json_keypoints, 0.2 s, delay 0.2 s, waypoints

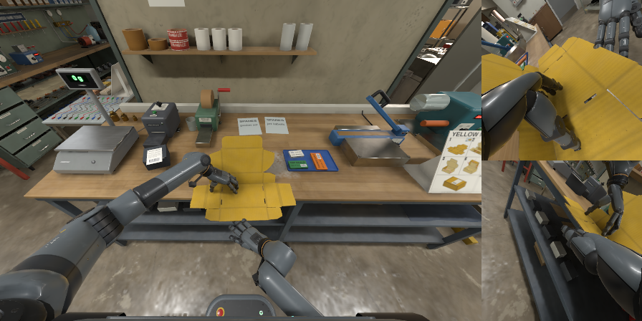R 342 -25 814, 9 8 -99, 77 63 12, 28, tips 58 103 74, 33 142 96, 6 153 101, -22 143 98. L 570 85 877, 2 -3 -100, 0 100 -3, 96, tips 17 10 122, 29 -106 123, 6 -108 125, -18 -107 121. Base. Head 0 46. Camera 127 2 1535, 70 0 -72, 0 -100 0
{"right": {"points": [331.5, -34.2, 933.3, 324.1, -40.2, 811.3, 360.8, -10.1, 816.9], "thumb": [57.8, 103.4, 74.0], "index": [33.3, 142.5, 96.5], "middle": [5.6, 152.7, 101.1], "ring": [-21.8, 143.3, 98.2]}, "left": {"points": [566.9, 87.9, 996.5, 569.4, 142.6, 874.9, 569.6, 26.6, 878.1], "thumb": [17.3, 10.5, 122.0], "index": [29.1, -106.2, 123.4], "middle": [5.6, -107.7, 124.6], "ring": [-18.0, -106.9, 121.3]}, "base": [0.0, 0.0, 0.000], "head": [0.001, 0.800]}

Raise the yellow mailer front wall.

{"right": {"points": [349.3, -32.7, 979.8, 342.3, -38.2, 857.8, 378.7, -8.4, 863.5], "thumb": [58.1, 103.0, 73.5], "index": [33.1, 142.0, 96.3], "middle": [5.6, 153.0, 101.9], "ring": [-21.8, 144.5, 96.4]}, "left": {"points": [567.5, 82.3, 981.0, 567.6, 142.1, 861.9, 568.5, 26.1, 860.2], "thumb": [18.1, 7.4, 122.2], "index": [29.3, -105.4, 123.7], "middle": [5.6, -108.5, 126.2], "ring": [-17.7, -107.0, 121.3]}, "base": [0.0, 0.0, 0.001]}
